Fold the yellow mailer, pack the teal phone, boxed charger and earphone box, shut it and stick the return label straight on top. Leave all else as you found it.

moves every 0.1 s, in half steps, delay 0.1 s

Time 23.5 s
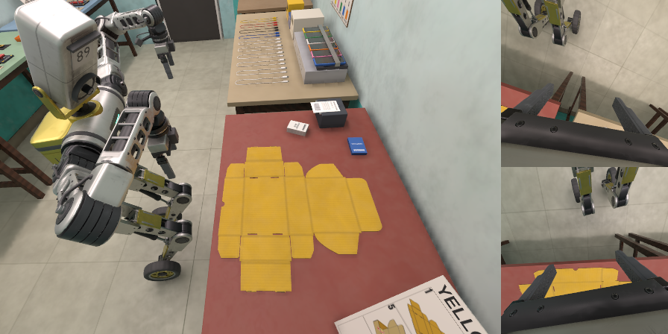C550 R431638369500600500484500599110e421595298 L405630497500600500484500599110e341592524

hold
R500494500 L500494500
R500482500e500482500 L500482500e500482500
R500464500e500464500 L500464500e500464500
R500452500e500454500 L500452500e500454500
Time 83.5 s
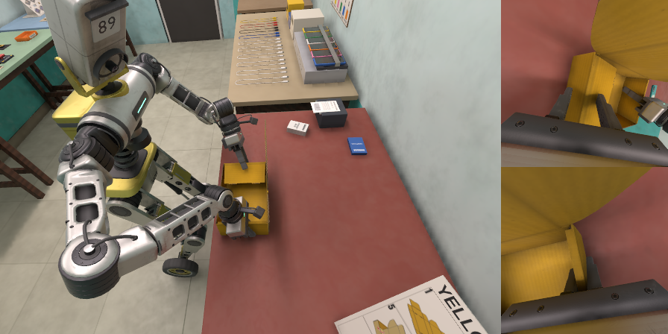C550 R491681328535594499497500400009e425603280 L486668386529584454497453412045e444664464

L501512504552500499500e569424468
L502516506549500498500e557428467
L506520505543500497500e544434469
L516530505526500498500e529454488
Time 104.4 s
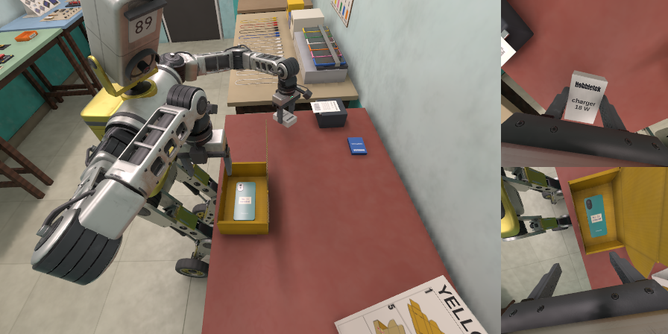C550 R466620342501600500600499496090e435579279 L525661442501600500421501438054e482621497

R483454478 L423486468498554501500e492482516
R494484492 L423486468500556500500e497476510
L426486468501556502500e501486504
L425486467500556503500e505492496
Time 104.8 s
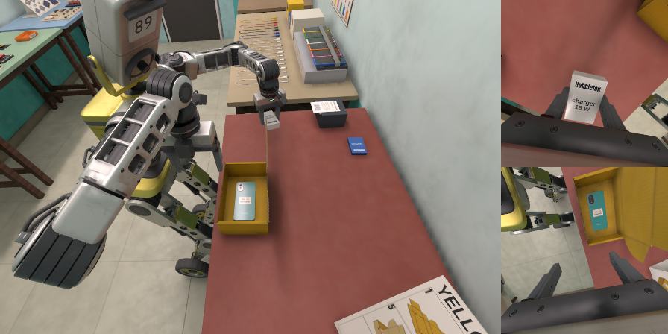C550 R462612339500600500600500496090e430579278 L508658435501600500403501475054e481618500

L425486467500554503500e508482497
L426486468500554500500e512478489
L432488463500556500500e519486476
L439490456500556500500e526482468
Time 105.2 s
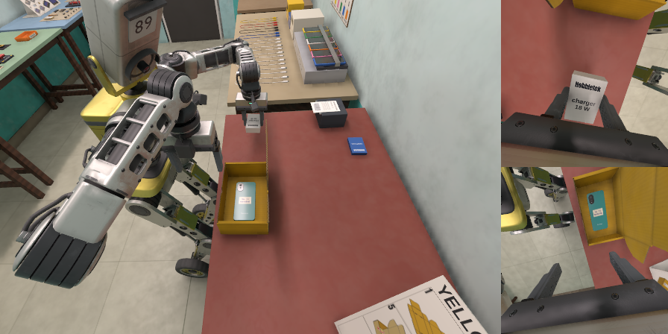C550 R463612339500600500600500496090e431579278 L492655428501600500401501516054e482615499

L452492446500554503500e533476457
Re496494501 L463496438500554503500e537484439
L477500430500554500500
L487502422499556498500
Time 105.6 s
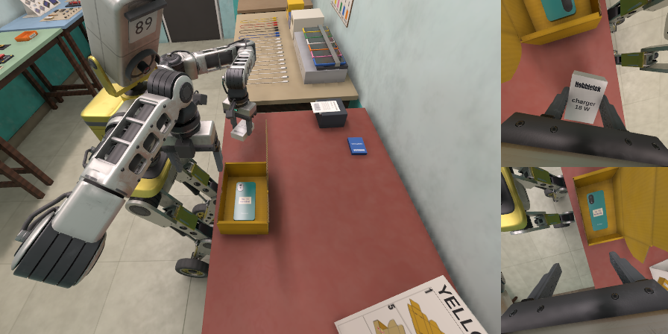C550 R463612339500600500600500496090e430578278 L483654416500600500416500555054e489611489

L491504419500556500500
L495502416500554500500
L495502416498554501500
L495504416498554501500
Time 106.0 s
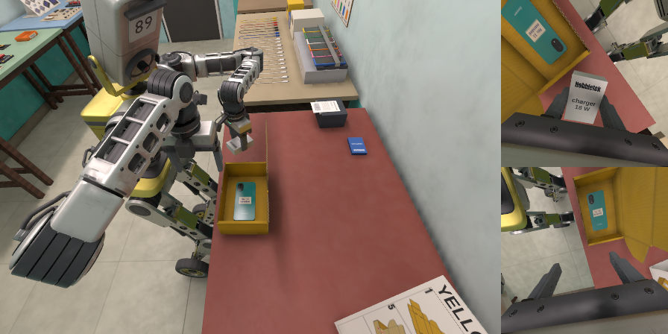C550 R463612339500600500600500496090e430578278 L481654399500600501446499584054e496612470

L496504418499556498500
L496504418499556498500
L495504416500554500500
L494504422500550500500
